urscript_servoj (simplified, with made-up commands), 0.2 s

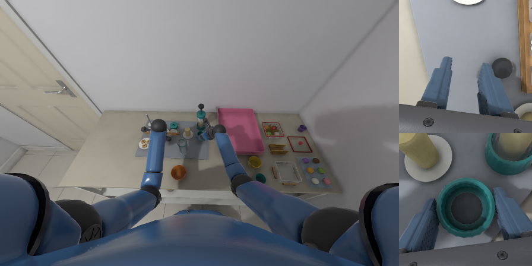R joints -14 22 68 23 -60 141, 649 1 49, 41 45 -79, 73 -68 -1, 67. L joints 0 13 99 -14 -101 -113, 548 265 105, 18 23 -96, 93 -35 9, 34. Torso joints 718. Base. Camera 104 2 834, 58 2 -81, 3 -100 0
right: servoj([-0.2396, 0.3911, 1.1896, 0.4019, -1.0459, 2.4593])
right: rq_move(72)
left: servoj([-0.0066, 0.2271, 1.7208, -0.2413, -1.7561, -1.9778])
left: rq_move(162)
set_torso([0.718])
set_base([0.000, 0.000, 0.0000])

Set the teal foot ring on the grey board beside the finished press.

right: servoj([-0.2350, 0.4103, 1.1533, 0.3949, -1.0241, 2.4739])
right: rq_move(99)
left: servoj([-0.0033, 0.4300, 1.4472, -0.2287, -1.7627, -1.8337])
set_base([0.000, 0.000, -0.0001])
